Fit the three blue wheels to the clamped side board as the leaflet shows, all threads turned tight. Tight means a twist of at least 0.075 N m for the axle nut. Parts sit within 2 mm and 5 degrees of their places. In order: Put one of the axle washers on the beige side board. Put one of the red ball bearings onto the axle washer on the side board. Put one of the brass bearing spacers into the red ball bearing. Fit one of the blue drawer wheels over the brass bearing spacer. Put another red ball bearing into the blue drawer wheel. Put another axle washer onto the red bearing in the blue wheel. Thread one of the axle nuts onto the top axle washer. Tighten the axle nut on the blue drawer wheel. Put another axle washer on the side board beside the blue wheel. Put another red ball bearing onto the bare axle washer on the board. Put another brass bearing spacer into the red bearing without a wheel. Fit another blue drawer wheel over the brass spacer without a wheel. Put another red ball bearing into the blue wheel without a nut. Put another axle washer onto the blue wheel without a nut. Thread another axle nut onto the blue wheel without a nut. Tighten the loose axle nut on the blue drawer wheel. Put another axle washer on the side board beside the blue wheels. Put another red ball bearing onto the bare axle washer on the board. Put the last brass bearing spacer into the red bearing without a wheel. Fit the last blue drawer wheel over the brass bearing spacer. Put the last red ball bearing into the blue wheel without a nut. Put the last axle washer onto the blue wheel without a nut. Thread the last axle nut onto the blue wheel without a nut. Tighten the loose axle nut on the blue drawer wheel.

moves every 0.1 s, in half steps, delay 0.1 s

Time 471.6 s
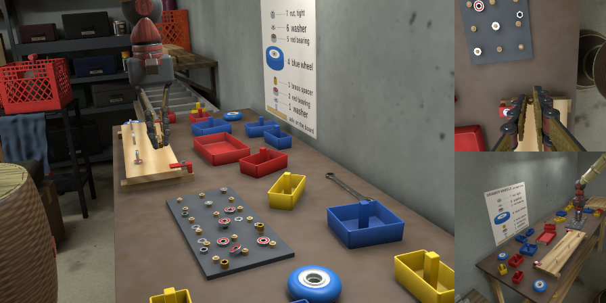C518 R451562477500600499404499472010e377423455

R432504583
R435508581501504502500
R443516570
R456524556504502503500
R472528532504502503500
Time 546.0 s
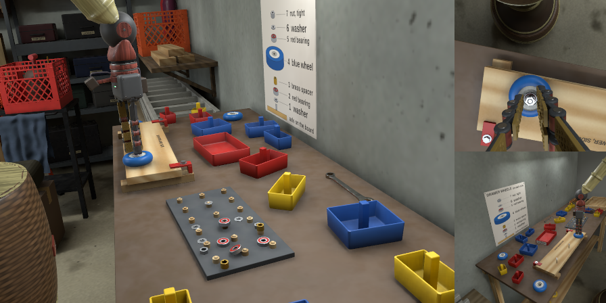C518 R432573501499600499443500582021e374425464

R499496498500392500500
R499498498500392500500
R499498498502390499500
R498498496501390502500
R500496496500392500500
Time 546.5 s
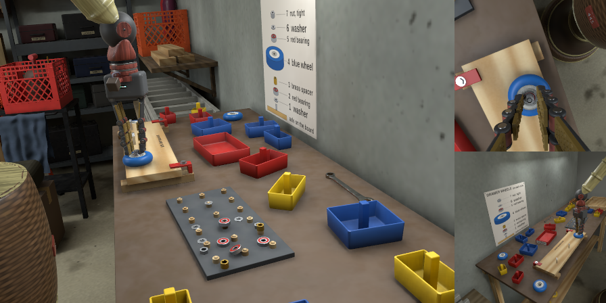C518 R432573501499600499400499496021e374425464

R501496497500392500500
R499496498500390500500
R499498498500390500500
R499498498500398500500
R498498496500436500500
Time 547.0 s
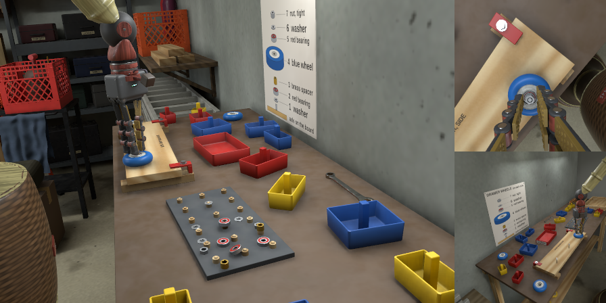C518 R433573501499600499451499413021e374425464

R498496496
hold
hold
R499498498501500502488
R499498498501502502500
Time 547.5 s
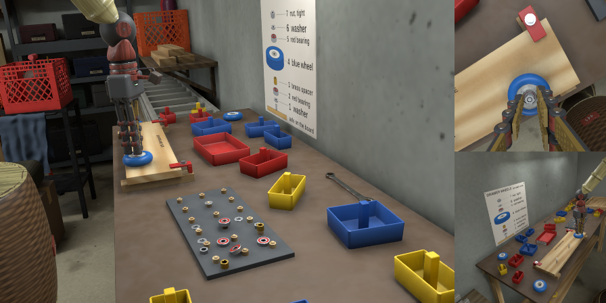C518 R432573501499600499477499403021e374425464

hold
R499496498502510499500
R498496496501546497500
R497496495499586498500
R497496495500606500500
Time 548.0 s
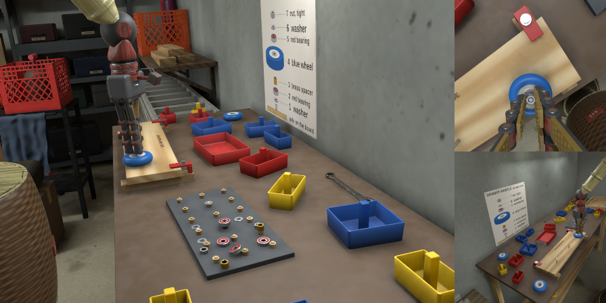C518 R433573501499600500463500407013e374425464

R497496495501610502496
R497496495501610502500
R497496495498608501500
R495496496498608501500
R495496496498610501500
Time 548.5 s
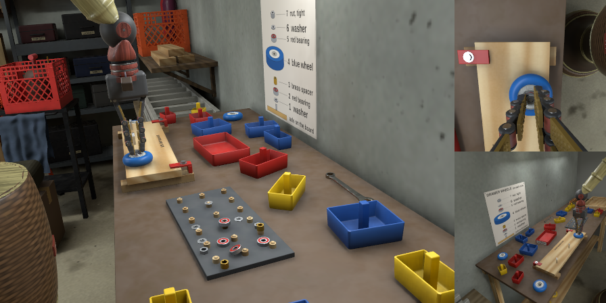C518 R433573501500600500402500479012e374425463

R495496496501610502500
R495496496501610502500
R496496497501610502500
R495496498498610501500
R495496498500610500500
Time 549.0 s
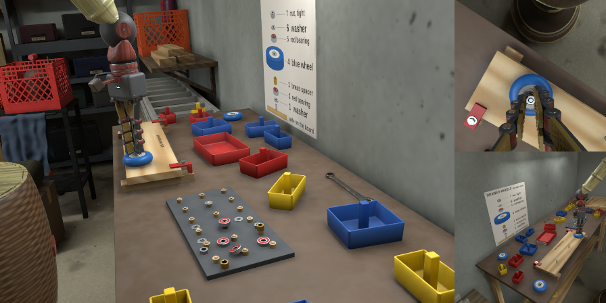C518 R433573501500600500430500571012e374425463

R496496497501610502500
R496496497501610502500
R497496499501610502500
R497496499500610500500
R497496499500610500500
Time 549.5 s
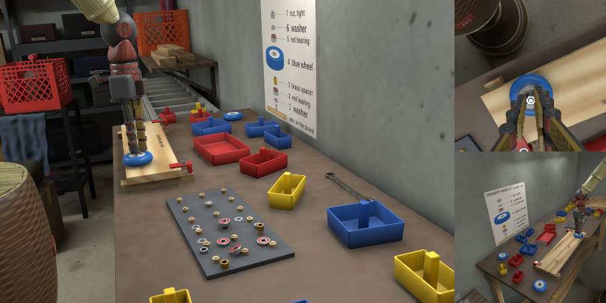C518 R433573501499600499523501597012e374425464

R497496499502608499500
R497498499502608499500
R499498498500610500500
R499496498500610500500
R499498498500610500500
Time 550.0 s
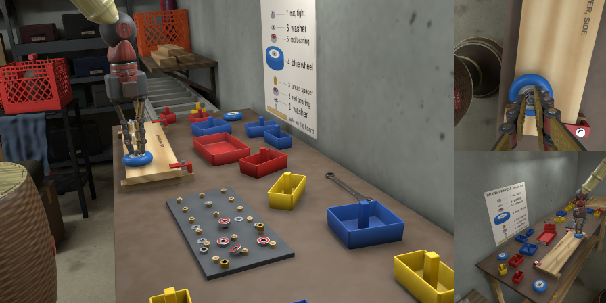C518 R432573501499600499594501533012e374425464

R499498498502608499500
R498496496500608500500
R498496496500602500500
R498496496499564498500
R498496496499524498500
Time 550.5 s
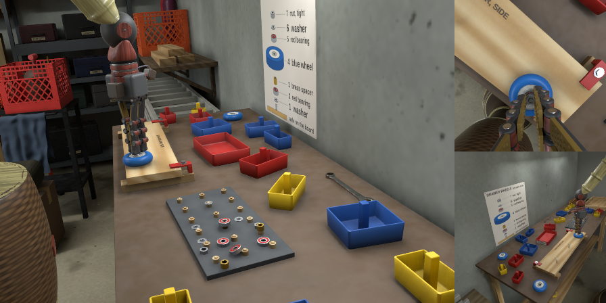C518 R432573501499600500580501439012e374425464

hold
hold
R498496496500498500510
R498496496500498500509
hold
R498496496500490500500
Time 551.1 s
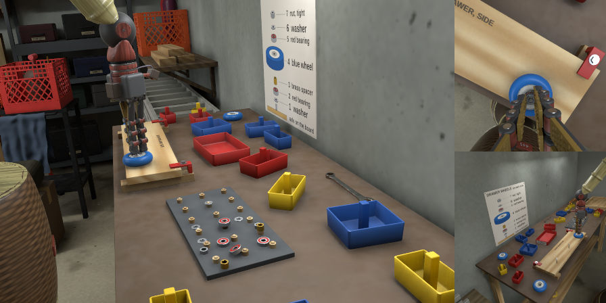C518 R432573501500600500573500431012e374425464

R501498497500454500500
R501498497501416502500
R499498498501396502500
R499496498500392500500
R498496496500392500500
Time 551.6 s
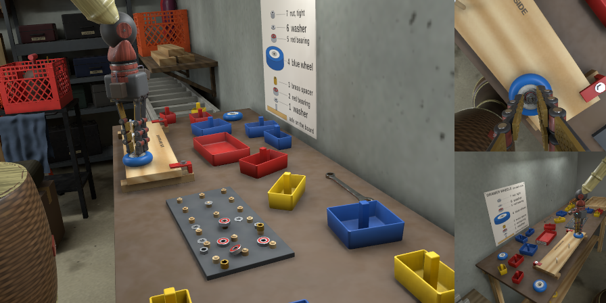C518 R432573501499600500597501477021e374425464

R498496496500392500500
R499498498500390500500
R499498498500390500500
R499498498500392500500
R500496496500392500500
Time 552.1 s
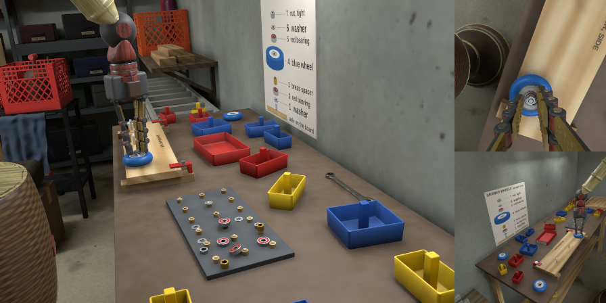C518 R432573501499600499572501570021e374425464

R500496496501390502500
R499496498501390502500
R499498498500392500500
R499498498500392500500
R498496496500392500500
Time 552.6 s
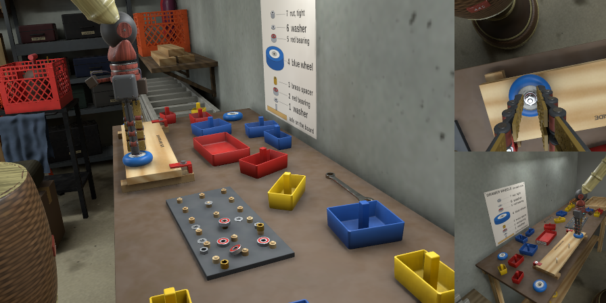C518 R432573501499600499479501598021e374425464

R498496496500390500500
R499498498500390500500
R499498498501392502500
R501496497501392502500
R501496497502392499500
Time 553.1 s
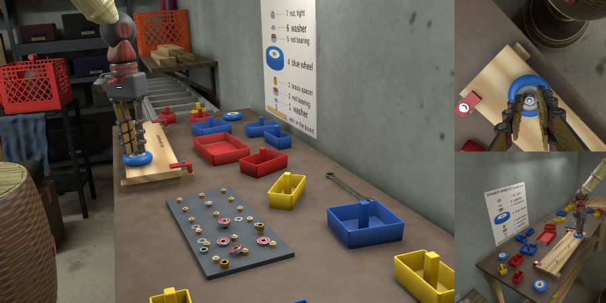C518 R432573501499600499406499535021e374425464

R498498496502390499500
R496498497500390500500
R499496498500392500500
R499496498500392500500
R498498496500390500500
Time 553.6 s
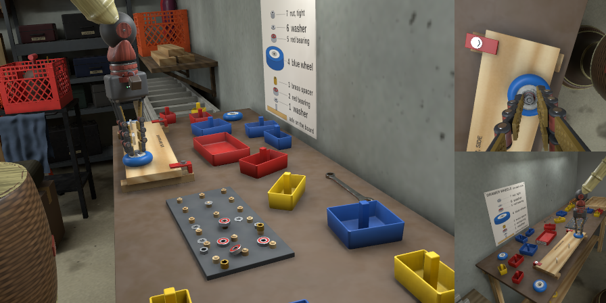C518 R432573501499600499420499440021e374425464

R498498496500398500500
R499496498500436500500
hold
hold
R500498496502500499500
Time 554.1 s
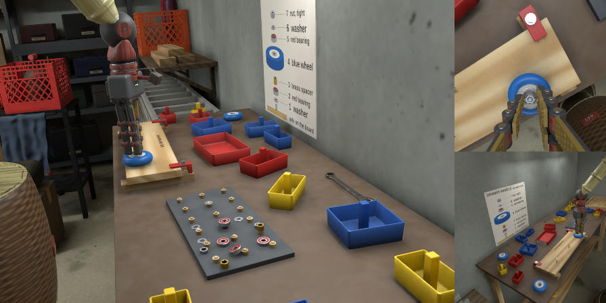C518 R432573501499600499477499403021e374425464

hold
hold
R499496498500502500479
hold
R499498498500502500500
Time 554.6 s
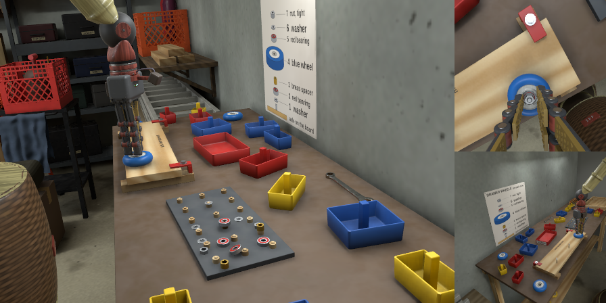C518 R432573501499600500477499403021e374425464

R499498498500510500500
R499496498500544500500
R497496495500582500500
R497496495500600500500
R497496495500604500500
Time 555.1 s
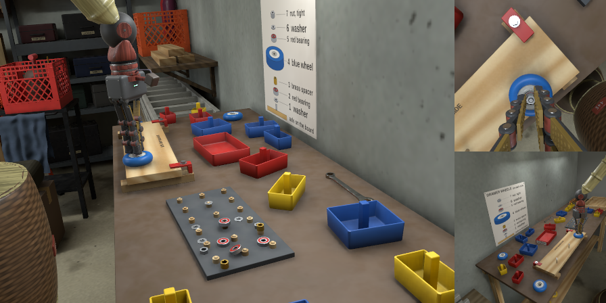C518 R433573501500600499448499415012e374425464

R497496495500606500500
R495496496500606500500
R495496496501604502500
R495496496501604502500
R495496496501606502500
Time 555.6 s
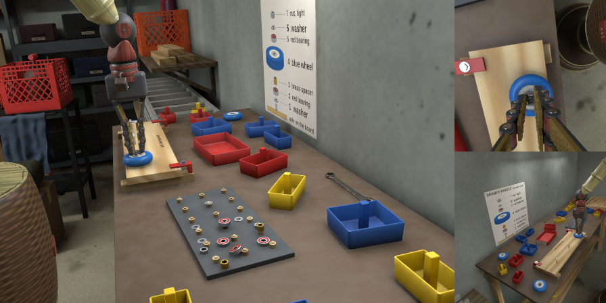C518 R433573501500600500400500494011e374425464

R495496496498606501500
R495496496499604503500
R495496498501604502500
R495496498500606500500
R495496498500606500500
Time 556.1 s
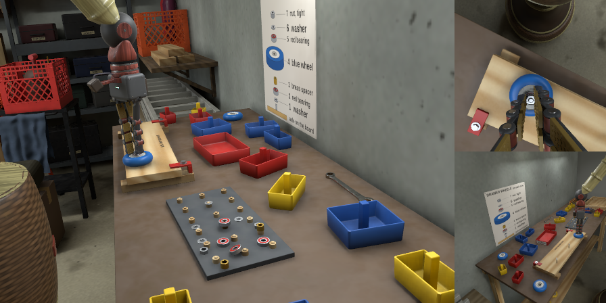C518 R433573501500600499438500578011e374425464

R496496497501604502500
R496496497501604502500
R497496499500604500500
R497496499502606499500
R497496499502606499500
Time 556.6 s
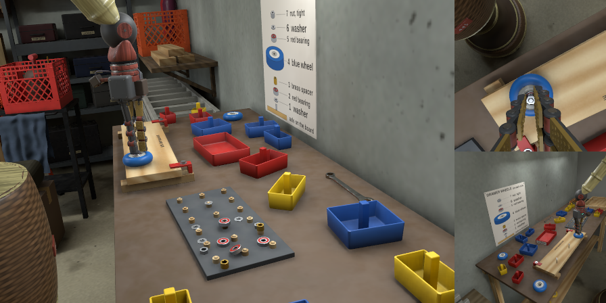C518 R433573501499600499529502596011e374425464

R497496499502602499500
R497496499500584500500
R499496498500564500500
R499496498502556499500
R499496498502554499500
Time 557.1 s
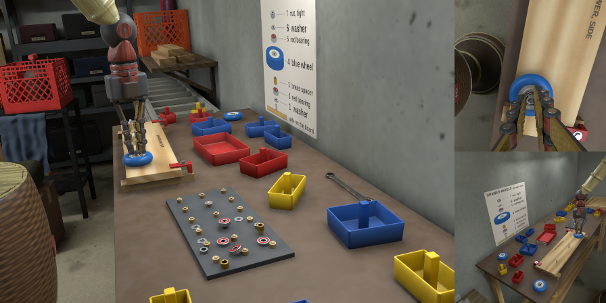C518 R432573501499600499589501545011e374425464

R499496498500554500500
R499496498500552500500
R499496498502538499500
R499496498502526499500
R499496498500520500500
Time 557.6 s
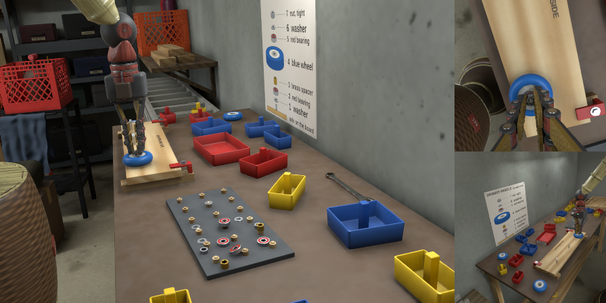C518 R432573501499600499600501501011e374425464

R499496498500518500500
R498496496500518500500
R498496496500518500500
R499496498500498500500
hold
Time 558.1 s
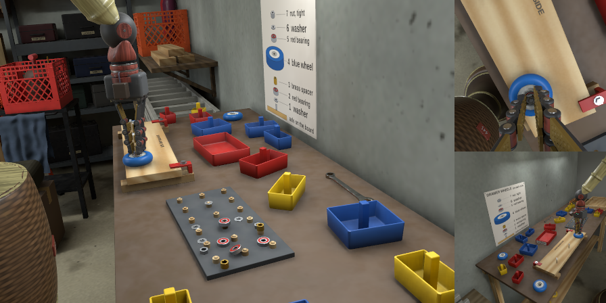C518 R432573501499600499599501484011e374425464

hold
hold
hold
R498496496500508500500
R498496496500514500500
R498496496500512500500
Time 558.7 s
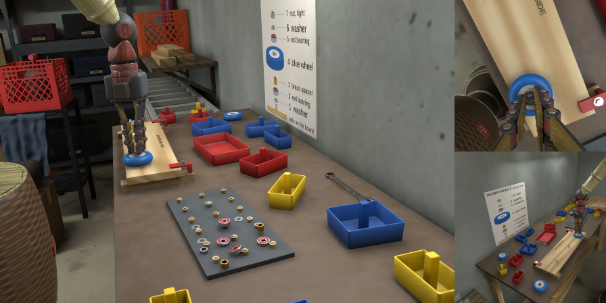C518 R432573501499600499599501486011e374425464

hold
hold
R498498496500500500510
hold
hold
hold
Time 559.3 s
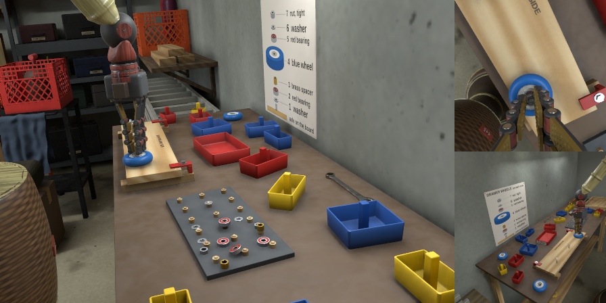C518 R432573501499600499598501482012e374425464

hold
hold
hold
hold
R501476497502496499500
R505456493502492499500
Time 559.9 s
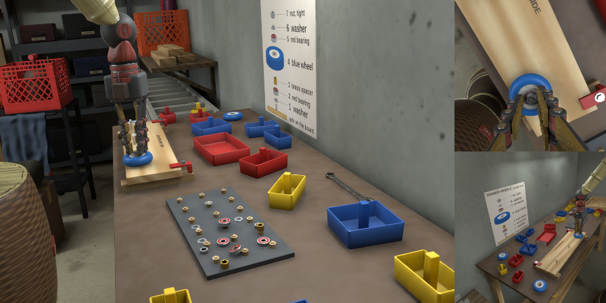C518 R432573501499600499598501482022e374426464

R521450472500484500500
R538458449500474500500
R557470434500468500500
R564482426500466500500
R568490424498466501500
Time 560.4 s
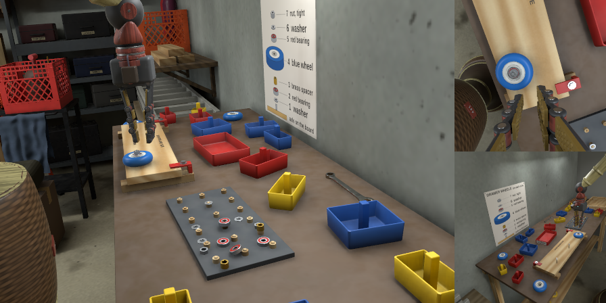C518 R442563490499600500600501503022e371423458

R568494424497466499500
R567496422499466498500
R566498420499466498500
R566500420499466498500
R567504422497464499500
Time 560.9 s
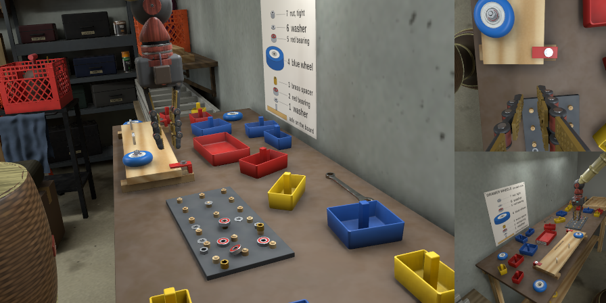C518 R460562470499600501594501534022e381425454

R566512425497464499500
R562522427499466498500
R556540435499466498500
R547556444499466498500
R528566464499470498500
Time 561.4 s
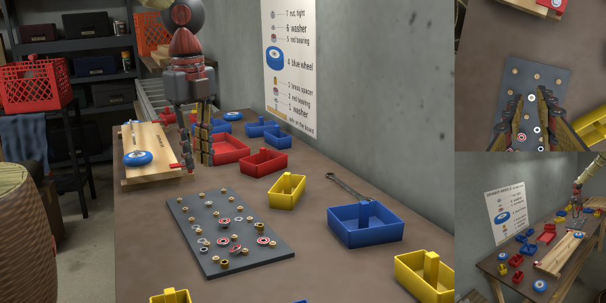C518 R476569451498600501579501562022e396430449

R514564483499476498500
R503550496499484498500
R498532501498492496500
R496516500
R496504500
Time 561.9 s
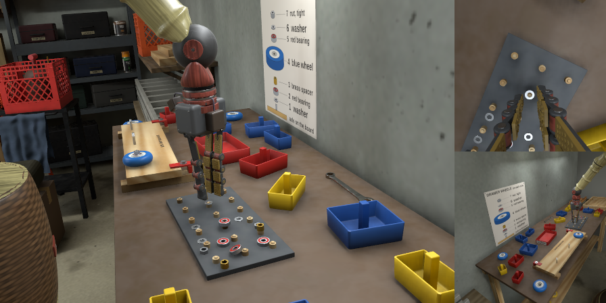C518 R479583447499600501568500573022e406438447

R498498501500500500500
hold
R498498501
R498506501
R496514502
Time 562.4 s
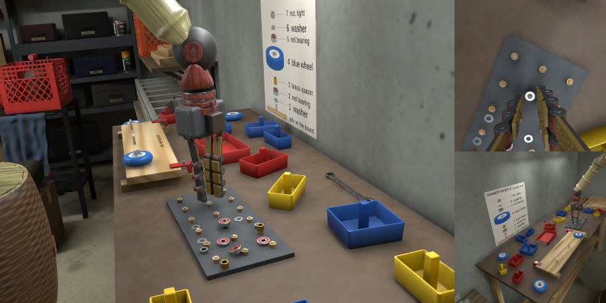C518 R479583447499600501568500573022e407438447

R496516502
R498510501
R497504499
hold
hold
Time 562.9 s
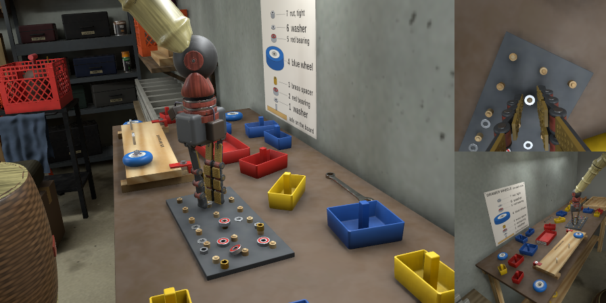C518 R479587448499600501568500573022e409440447

hold
hold
hold
R497496504
hold
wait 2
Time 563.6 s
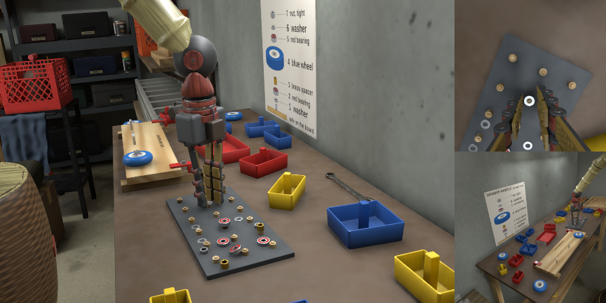C518 R479587448499600501568500573022e409440447

R498498501500500500491
hold
hold
hold
hold
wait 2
